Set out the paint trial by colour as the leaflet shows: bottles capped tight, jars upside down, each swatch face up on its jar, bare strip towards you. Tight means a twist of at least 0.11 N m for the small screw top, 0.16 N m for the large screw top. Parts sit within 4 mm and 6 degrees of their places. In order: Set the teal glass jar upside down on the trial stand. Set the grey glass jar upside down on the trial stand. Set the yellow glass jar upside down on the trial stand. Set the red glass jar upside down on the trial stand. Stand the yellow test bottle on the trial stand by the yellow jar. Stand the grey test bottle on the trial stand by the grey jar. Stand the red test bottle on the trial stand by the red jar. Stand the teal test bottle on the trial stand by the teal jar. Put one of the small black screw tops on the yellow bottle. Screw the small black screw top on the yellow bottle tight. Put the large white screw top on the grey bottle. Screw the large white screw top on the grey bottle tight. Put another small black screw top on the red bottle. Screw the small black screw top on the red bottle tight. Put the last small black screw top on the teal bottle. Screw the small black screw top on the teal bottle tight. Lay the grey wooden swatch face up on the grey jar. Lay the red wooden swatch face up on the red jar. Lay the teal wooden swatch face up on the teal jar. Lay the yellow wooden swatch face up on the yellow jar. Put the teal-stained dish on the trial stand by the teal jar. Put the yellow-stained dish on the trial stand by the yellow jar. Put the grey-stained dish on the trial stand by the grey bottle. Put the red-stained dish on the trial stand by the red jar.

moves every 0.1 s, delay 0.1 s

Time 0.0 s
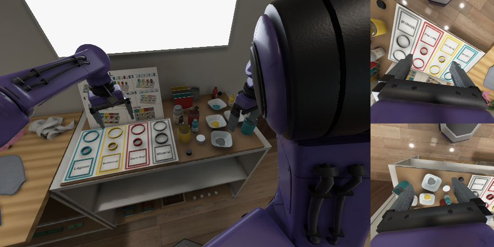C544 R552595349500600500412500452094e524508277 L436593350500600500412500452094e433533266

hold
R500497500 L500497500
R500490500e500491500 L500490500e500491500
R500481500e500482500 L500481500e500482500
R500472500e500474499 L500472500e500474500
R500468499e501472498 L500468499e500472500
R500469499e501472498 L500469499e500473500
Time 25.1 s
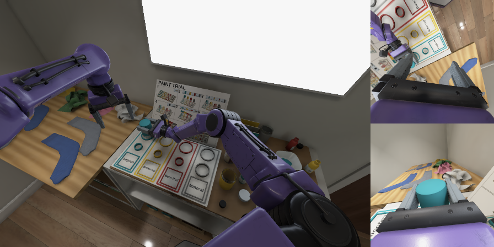C544 R437641396407499536536500593064e529580335 L436593350500600500412500452094e433533266

R499503499501500501500
R498508499501500502500
R498512499
R499511500
R499507500
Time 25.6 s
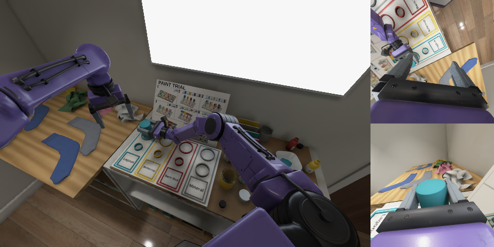C544 R437644396407497536536500593064e529585334 L436593350500600500412500452094e433533266

R500503500
hold
hold
hold
R500502500
R500504500
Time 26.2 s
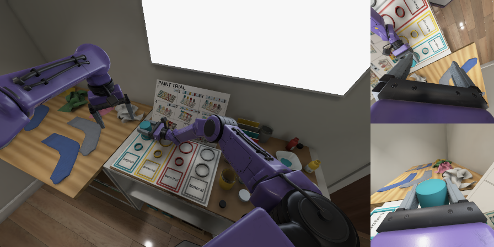C544 R436645396407497536536500593064e528586334 L436593350500600500412500452094e433533266

hold
R500504499501500500519
hold
R500504500
hold
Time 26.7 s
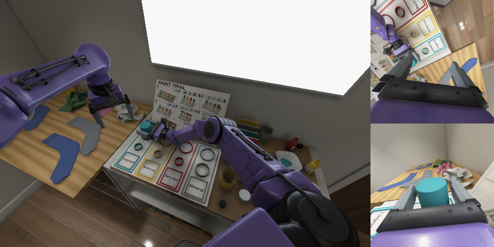C544 R437646396407497536536500593083e528587334 L436593350500600500412500452094e433533266

R501498499
R508490496
R517481493
R528472490
R534465487500500499500
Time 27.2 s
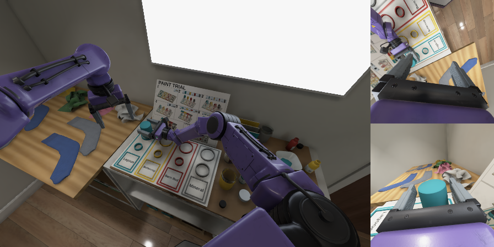C544 R441642394407497536536500593083e533580336 L436593350500600500412500452094e433533266

R540460487500499496500e537441506
R543457489500497492500
R547456493500495487500
R549456496500495484511
R552456498500494482500e529429477
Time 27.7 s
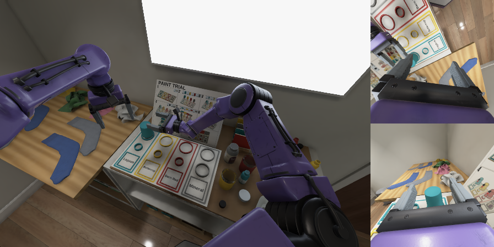C544 R459625391406508533533495594093e548554337 L436593350500600500412500452094e433533266

R553456498500494481500e523432471
R553456499500494481500e517436466
R553455499500495481500e512441462
R554455499500495481500e507447460
R555455499500495480500e502452458
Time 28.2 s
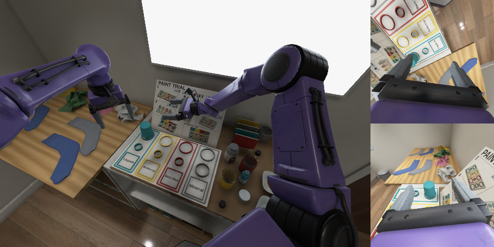C544 R481606390409532526523487596094e556528323 L436593350500600500412500452094e433534266

R555455499500495480500e497459459
R555455499500495480500e494465461
R555455499500495480500e493472465
R555454499500494480500e493477469
R556455499500494480500e494482474
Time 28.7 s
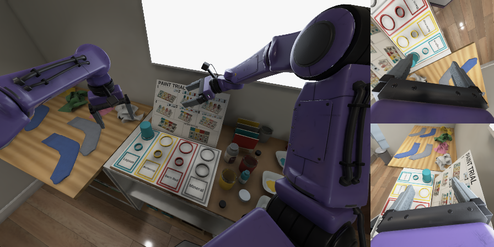C544 R503588390420556520511482598094e555514307 L436593350500600500412500452094e433533266

R557456500500494480500e496487479
R561464499500494479500e497491485
R565474499500494478500
R568493499500494477500
R568511499500494477500
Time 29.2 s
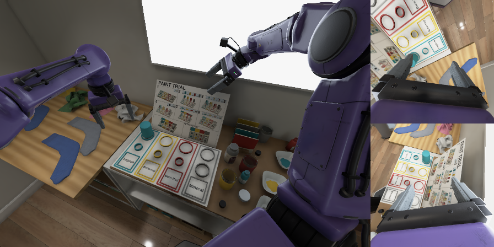C544 R528575390438577514497480598094e554510302 L436593350500600500412500452094e433533266

R566530500500494477500
R563541500500494478500
R561547500500495479500e493511517
R559548499500495480500e492512519
R559549499500495480500e492514520
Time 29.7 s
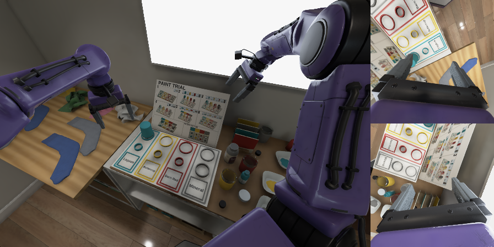C544 R554590390462592510483483597094e553514307 L436593350500600500412500452094e433533266

R559548499501494480500e493515521
R560549499501494480500
R560548499501495480500
R560548499500495480500
R559548500500495480500
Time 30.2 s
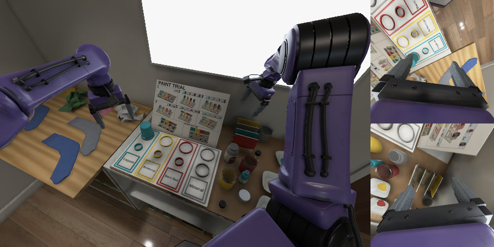C544 R578610390487599509472488595094e552521316 L436593350500600500412500452094e433533266

R560547500500495480500
R559547500501495480500
R559545500501494480500
R555543500501495481500
R546535500501495484500
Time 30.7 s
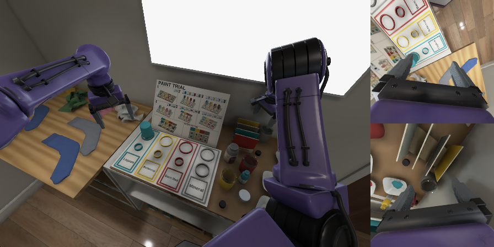C544 R602630390513599509462496593094e553532326 L436593350500600500412500452094e433533266

R534526500501497488500
R520514501501498492500
R510506500
hold
hold
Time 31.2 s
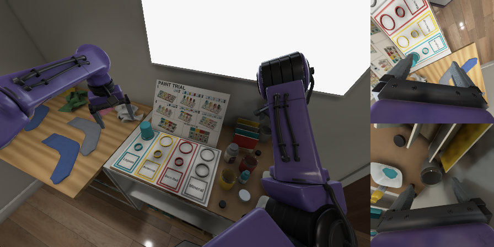C544 R611637390523597511460500591094e554538330 L436593350500600500412500452094e433533266

hold
hold
R501510501
R502520502
R504531502
R504535502
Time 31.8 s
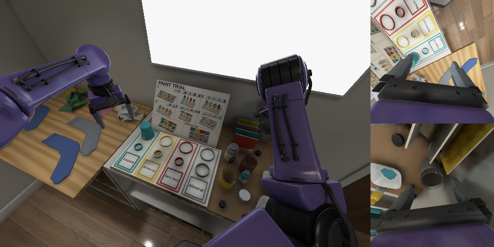C544 R612642390524597511459500591094e555541331 L436593350500600500412500452094e433533266

R505534501
R503529501
R502519501
hold
hold
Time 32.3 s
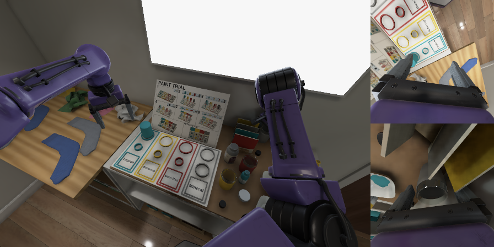C544 R613653391524597510460500591094e557548334 L436593350500600500412500452094e433533266

hold
R500499500500500500462
hold
hold
hold
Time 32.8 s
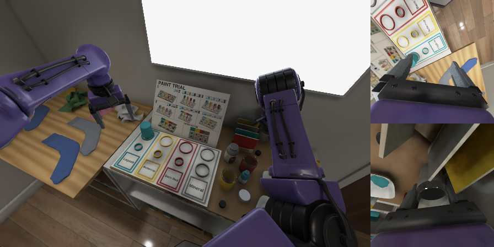C544 R613653391524597511460500591064e558548334 L436593350500600500412500452094e433533266

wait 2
R500489500
R501477499e494487495
R503462494
R505453487
R509447480
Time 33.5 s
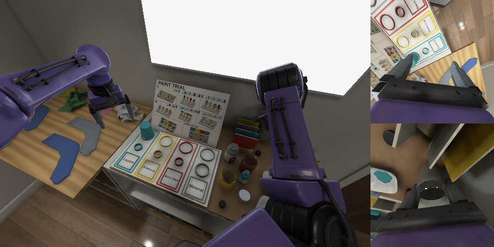C544 R614643389524597511459500591064e556541331 L436593350500600500412500452094e433533266

R512445475
R514447474
R514450475
R511459479
R508470485
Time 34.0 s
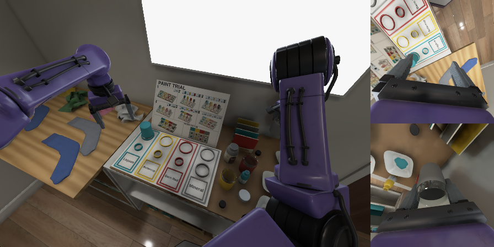C544 R619622380524597511459499591064e555527322 L436593350500600500412500452094e433534266

R504483491
hold
hold
hold
hold
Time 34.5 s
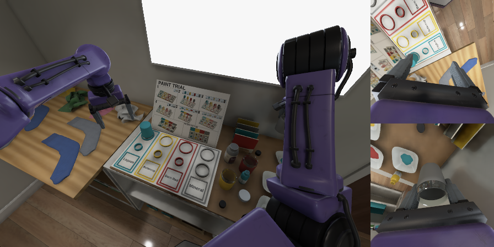C544 R620618378524597511460500591064e555524320 L436593350500600500412500452094e433533266

R500499499
hold
hold
R500499499
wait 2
B500500497
B500500487
B500500471
R502500499 L502500500 B500500455
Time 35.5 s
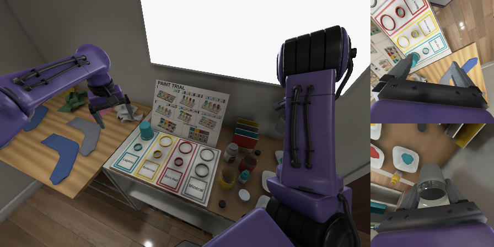C544 R621618378524597511460500591064e557524319 L436593350500600500412500452094e434533267

B500500442
R503500498 L504499500 B500500433
R502499498 L502499500 B500500426
B500500422
B500500422
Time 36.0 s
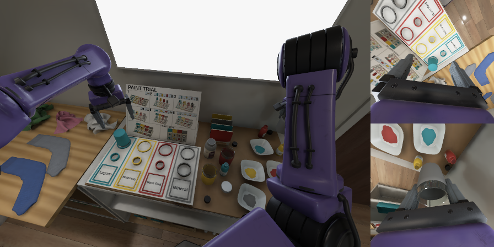C544 R621618377524597510460500591064e558524318 L437593350500600500412500452094e434534268

B500500426
B500500433
B500500443
B500500455
R498498500 L498500499 B500500470
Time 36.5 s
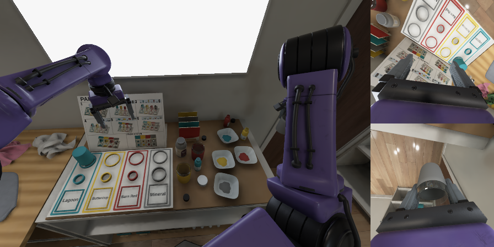C544 R621618377523597511459500591064e557524318 L436593350500600500412500452094e433534267

R497498501 L497500499 B500500485
R496499502 L496500499
R496499501
L498500499
hold
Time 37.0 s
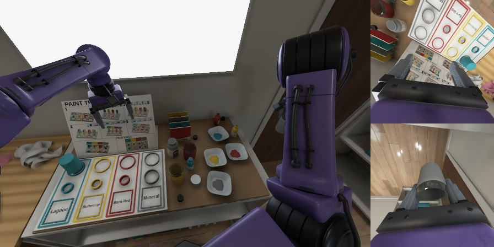C544 R621618378524597511460500591064e555524319 L436593350500600500412500452094e433534266

hold
hold
hold
hold
R485500496499501505500 L505504497503501494500
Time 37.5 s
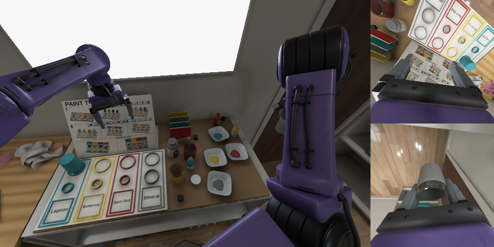C544 R620618378524597511460500591064e555524319 L436593350500600500412500452094e433533266

R470501491497501511500 L512507495507502487500
R453501487496502518500 L518509493510503481500
R443500483495503522500 L520509491512504479500
R436500482495503524500 L521509491512504478500
R435501482494503525500 L522510491512504478500
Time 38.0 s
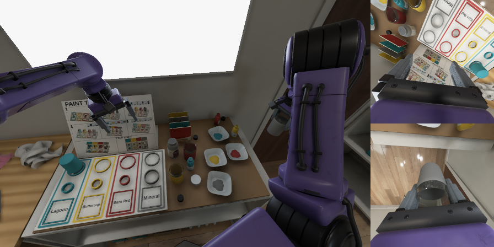C544 R606618373505600506462497593064e557520315 L442596348520597511413523456094e423528259

R434501482494503525500 L522510492512504478500
R435501482494503525500 L521510492512504478500
R434500482494503526500 L521509492512504478500
R434499482494503526500e515495490 L520508491512503478500
R434498482494503526500 L520508491511503478500
